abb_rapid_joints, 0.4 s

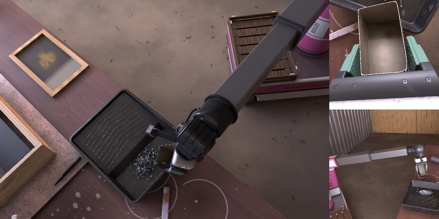R joints -49 101 365 337 -15 -94 -116, 788 911 168, 27 -8 -96, -29 -96 -1, 72. Camera 751 1163 953, 8 -46 -88, -99 4 -11
MoveAbsJ [-49.2,100.9,364.7,337.3,-14.9,-93.5,-116.0], vmax, fine, tool0;
g_MoveTo 71.9;

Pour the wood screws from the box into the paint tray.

MoveAbsJ [-54.7,97.8,319.5,292.7,-35.2,-74.0,-120.6], vmax, fine, tool0;
g_MoveTo 66.0;
